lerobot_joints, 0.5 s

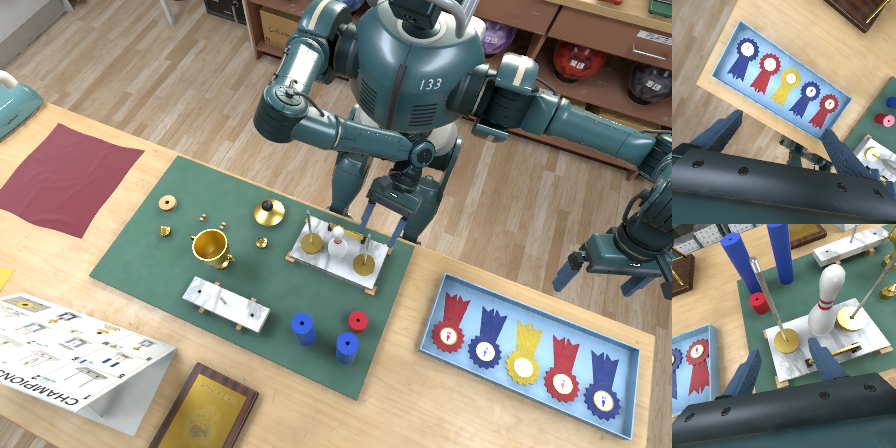R joints 107 -9 -108 116 -117 95 135, 366 65 131, 71 -8 -70, -12 -99 -1, 66. L joints 116 84 -84 104 -87 110 -140, 382 463 295, 20 7 -98, 34 -94 1, 110. Torso joints 406. Base. Camera 771 136 984, -41 -18 -90, -41 91 1
{"right_j1.pos": 107.1, "right_j2.pos": -9.1, "right_j3.pos": -107.9, "right_j4.pos": 116.0, "right_j5.pos": -117.3, "right_j6.pos": 95.1, "right_j7.pos": 134.6, "right_grip.pos": 60, "left_j1.pos": 115.9, "left_j2.pos": 83.9, "left_j3.pos": -84.1, "left_j4.pos": 104.5, "left_j5.pos": -86.9, "left_j6.pos": 110.5, "left_j7.pos": -140.0, "left_grip.pos": 100, "t1.pos": 405.7, "forward.pos": 0.0, "left.pos": 0.0, "turn_left.pos": 0.0}

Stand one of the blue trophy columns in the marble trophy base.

{"right_j1.pos": 112.4, "right_j2.pos": 0.4, "right_j3.pos": -98.5, "right_j4.pos": 111.5, "right_j5.pos": -110.0, "right_j6.pos": 92.3, "right_j7.pos": 116.1, "right_grip.pos": 60, "left_j1.pos": 115.9, "left_j2.pos": 83.9, "left_j3.pos": -84.1, "left_j4.pos": 104.4, "left_j5.pos": -87.0, "left_j6.pos": 110.5, "left_j7.pos": -140.0, "left_grip.pos": 100, "t1.pos": 405.7, "forward.pos": 0.1, "left.pos": 0.0, "turn_left.pos": 0.0}
